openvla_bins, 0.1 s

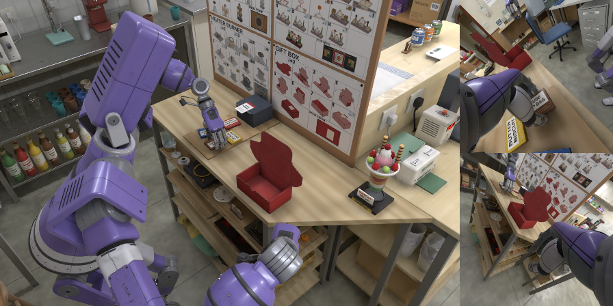R 132 255 933, 10 63 77, 25 -76 60, 25, tips 15 27 124, 24 67 126, 7 67 126, -10 40 66. L -64 -44 1439, 6 75 66, -50 -55 67, 51, tips 16 -15 124, 21 -81 125, 4 -80 125, -13 -79 122. Base. Camera 1800, -6 -75 -66

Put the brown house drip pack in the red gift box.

128 128 128 128 128 128 68 128 128 128 128 128 128 128 128 128 128 128 128 127 118 120 128 128 128 95 128 127 127 128 128 128 128 128 128 128 128 128 128 128 128
